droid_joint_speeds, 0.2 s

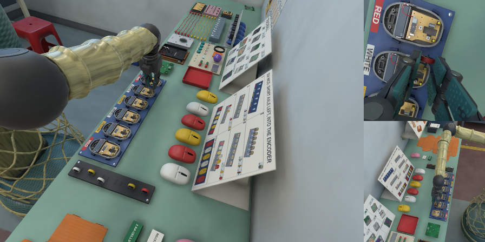R joints 101 5 75 101 97 64 6, 600 275 70, 1 19 -98, 100 -4 1, 21. Torso joints 578. Camera 837 -395 632, -7 66 -75, 96 25 13

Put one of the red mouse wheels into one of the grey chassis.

[-0.05, -0.27, 0.00, -0.23, 0.00, -0.01, 0.05, 0.91, 0.000]
